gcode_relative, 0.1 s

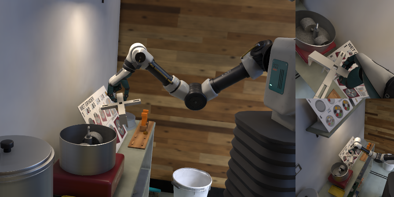R 556 -406 296, -20 -7 -98, 98 -7 -19, 23, tips 15 28 124, 23 66 125, 6 66 125, -10 41 57, -22 41 52. Base. Camera 763 957 692, -23 -94 -27, -97 21 8

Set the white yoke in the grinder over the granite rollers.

G91 G1 X14.8 Y17.3 Z6.9 A0.8 B-1.1 C-3.0 S7.9
M100 (ring) 0.5 2.5 -1.2
